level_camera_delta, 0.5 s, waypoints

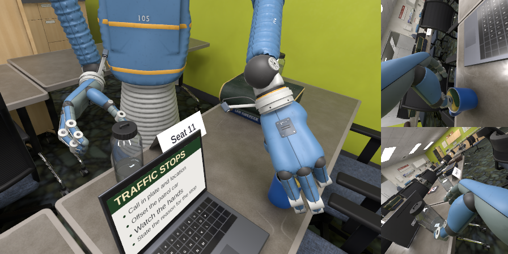R -242 432 573, 70 42 -58, -64 0 -77, 120, tips 26 1 198, 37 147 200, 7 147 199, -22 149 194. L 312 442 394, 53 85 0, 0 -1 100, 78, tips 26 -22 198, 42 -127 200, 12 -127 200, -18 -65 106. Camera 559, 4 57 82, 100 -7 0

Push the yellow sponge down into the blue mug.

R500500500500499500501t501499500i500500500m500500500r500500500 L501477499500500500525t502514500i500489500m500489500r500500500
